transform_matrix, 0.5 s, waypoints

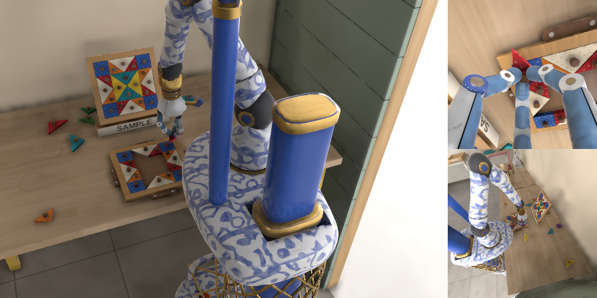R 350 140 72, 1 -1 -100, -69 73 -1, 8, tips 0 -10 146, 12 7 146, -10 6 147. Base. Camera -840 502 1107, 68 -31 -67, -39 -92 4
matrix: -0.727 -0.686 0.008 0.350 -0.686 0.727 -0.011 0.140 0.002 -0.013 -1.000 0.072; gripper: 0.008; thumb: 0.000 -0.010 0.146; index: 0.012 0.007 0.146; middle: -0.010 0.006 0.147
base: 0.000 0.000 0.000

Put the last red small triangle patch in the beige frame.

matrix: -0.511 -0.860 0.010 0.246 -0.860 0.511 -0.024 0.250 0.015 -0.020 -1.000 0.068; gripper: 0.000; thumb: 0.000 0.001 0.141; index: -0.001 -0.001 0.139; middle: 0.004 -0.003 0.138
